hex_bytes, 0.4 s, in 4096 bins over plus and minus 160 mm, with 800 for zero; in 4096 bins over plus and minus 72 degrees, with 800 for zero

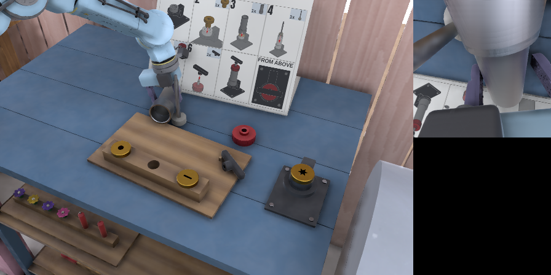R -86 646 831, 23 97 -12, -95 25 18, 60. Camera 1483, -1 69 72, 100 1 0

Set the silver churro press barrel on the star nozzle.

7FD7F97FC7F58057FD754
